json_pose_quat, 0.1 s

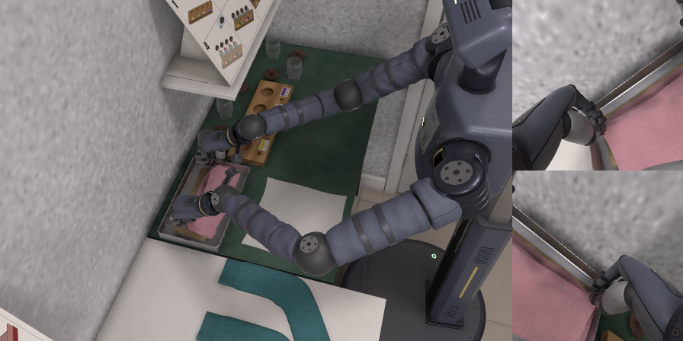R 711 -51 60, 18 -1 -98, 98 -2 18, 0, tips 15 38 124, 21 51 126, 4 55 125, -13 47 121, -28 49 109. L 729 156 62, 18 -2 -98, -97 14 -18, 0, tips 15 -37 124, 21 -50 125, 4 -52 124, -13 -47 122, -28 -90 109. Base. Camera 320 950 1372, 15 -60 -79, -98 -18 -5
{"right": {"position": [0.711, -0.051, 0.060], "rotation": [0.065, 0.713, 0.695, 0.060], "gripper": 0.000, "thumb": [0.015, 0.038, 0.124], "index": [0.021, 0.051, 0.126], "middle": [0.004, 0.055, 0.125], "ring": [-0.013, 0.047, 0.121], "little": [-0.028, 0.049, 0.109]}, "left": {"position": [0.729, 0.156, 0.062], "rotation": [0.061, -0.650, 0.754, -0.069], "gripper": 0.000, "thumb": [0.015, -0.037, 0.124], "index": [0.021, -0.050, 0.125], "middle": [0.004, -0.052, 0.124], "ring": [-0.013, -0.047, 0.122], "little": [-0.028, -0.090, 0.109]}, "base": [0.000, 0.000, 0.000]}

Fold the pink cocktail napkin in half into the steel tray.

{"right": {"position": [0.718, -0.051, 0.054], "rotation": [0.058, 0.714, 0.696, 0.056], "thumb": [0.016, 0.046, 0.121], "index": [0.020, 0.044, 0.123], "middle": [0.004, 0.055, 0.124], "little": [-0.028, 0.050, 0.109]}, "left": {"position": [0.736, 0.155, 0.054], "rotation": [0.056, -0.651, 0.755, -0.063], "thumb": [0.016, -0.045, 0.121], "index": [0.020, -0.043, 0.123]}}
